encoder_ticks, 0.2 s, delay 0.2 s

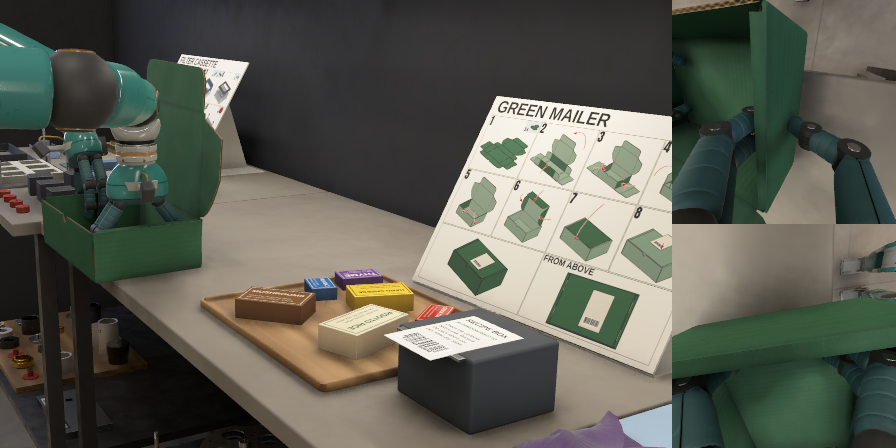R joints 94 32 -79 75 88 -82 -111, 523 -29 19, 0 0 -100, -99 12 0, 73, tips 0 -44 145, 12 46 146, -12 46 145. L joints 105 64 -109 86 133 -52 -68, 526 192 46, -2 -41 -91, 0 91 -41, 5, tips 0 11 142, 12 -11 145, -12 -11 145. Torso joints 467. Base. Camera 46 -1297 385, 53 81 -23, 84 -54 1
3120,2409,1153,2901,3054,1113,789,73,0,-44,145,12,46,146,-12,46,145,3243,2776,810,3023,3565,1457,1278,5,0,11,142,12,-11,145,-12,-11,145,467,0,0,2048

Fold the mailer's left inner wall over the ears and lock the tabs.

3125,2409,1153,2905,3053,1108,797,74,0,-46,146,12,45,146,-12,45,146,3312,2722,746,3035,3490,1443,1388,0,0,-5,135,12,2,139,-12,2,139,466,0,0,2048
